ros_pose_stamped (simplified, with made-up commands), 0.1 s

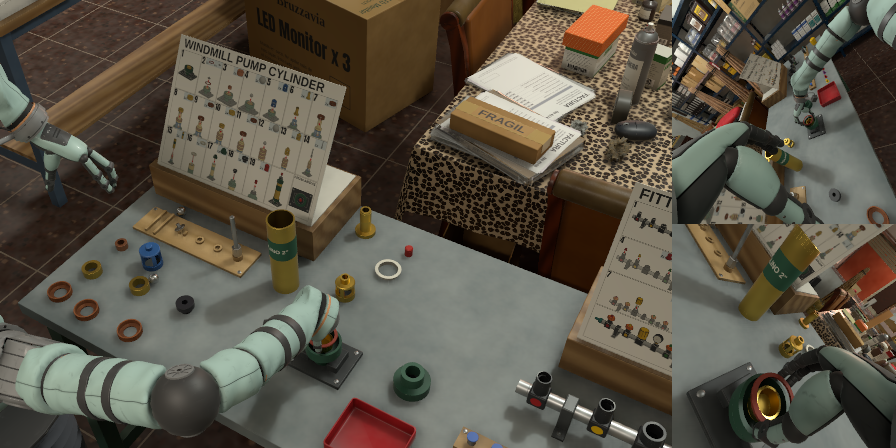R 491 -511 80, 0 0 -100, 96 29 0, 52, tips 13 7 105, 20 72 106, 5 71 105. L 339 -151 404, 0 0 -100, -50 87 0, 81, tips 13 10 103, 18 -89 104, 3 -90 105. Base. Camera -252 -999 1214, 62 38 -69, 51 -86 -1
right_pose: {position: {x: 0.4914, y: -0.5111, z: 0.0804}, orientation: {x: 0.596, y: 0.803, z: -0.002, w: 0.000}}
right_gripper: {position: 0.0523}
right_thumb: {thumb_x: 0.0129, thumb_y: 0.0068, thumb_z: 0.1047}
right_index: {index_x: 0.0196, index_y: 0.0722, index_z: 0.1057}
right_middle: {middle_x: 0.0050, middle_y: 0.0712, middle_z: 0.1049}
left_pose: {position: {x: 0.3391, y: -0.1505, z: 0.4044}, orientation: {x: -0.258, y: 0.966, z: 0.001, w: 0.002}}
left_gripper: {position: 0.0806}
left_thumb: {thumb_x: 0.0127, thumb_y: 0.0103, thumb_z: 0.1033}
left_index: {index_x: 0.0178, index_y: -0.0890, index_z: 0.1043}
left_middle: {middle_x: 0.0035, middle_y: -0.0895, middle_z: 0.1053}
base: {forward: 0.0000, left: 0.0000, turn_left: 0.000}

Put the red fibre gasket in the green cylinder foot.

right_pose: {position: {x: 0.4920, y: -0.5112, z: 0.0794}, orientation: {x: 0.596, y: 0.803, z: -0.002, w: 0.000}}
right_gripper: {position: 0.0378}
right_thumb: {thumb_x: 0.0130, thumb_y: 0.0137, thumb_z: 0.1046}
right_index: {index_x: 0.0199, index_y: 0.0685, index_z: 0.1057}
right_middle: {middle_x: 0.0051, middle_y: 0.0689, middle_z: 0.1053}
left_pose: {position: {x: 0.3390, y: -0.1506, z: 0.4044}, orientation: {x: -0.258, y: 0.966, z: 0.000, w: 0.002}}
